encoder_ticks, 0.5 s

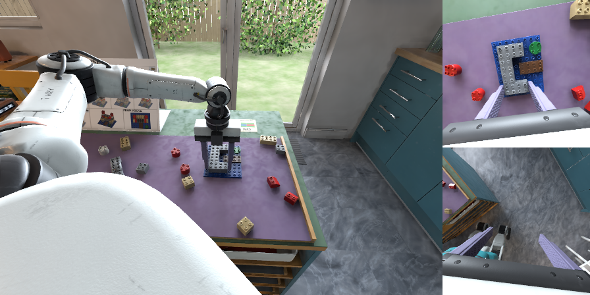R joints 134 55 -95 105 -57 112 -125, 360 -270 347, 0 0 -100, 0 -100 0, 128. L joints 99 74 -110 105 -91 78 76, 418 401 38, 0 0 -100, 71 -71 0, 66. Torso joints 305. Base. Head 48 41. Camera 126 63 503, 51 56 -66, 74 -67 0
3569,2677,965,3241,1404,3326,628,128,3169,2887,799,3241,1014,2937,2912,66,305,0,0,2048,2594,2514

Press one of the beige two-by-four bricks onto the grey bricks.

3567,2679,964,3244,1403,3325,628,128,3185,2886,780,3242,1017,2932,2912,73,306,0,0,2048,2593,2514
